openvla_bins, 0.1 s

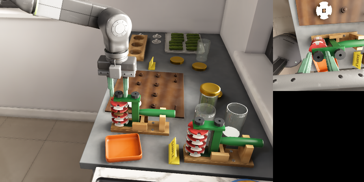R -57 5 806, 1 83 56, 99 6 -10, 34. Base. Camera 596, -1 -83 -55

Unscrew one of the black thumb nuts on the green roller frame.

128 128 128 128 128 128 53 128 128 128
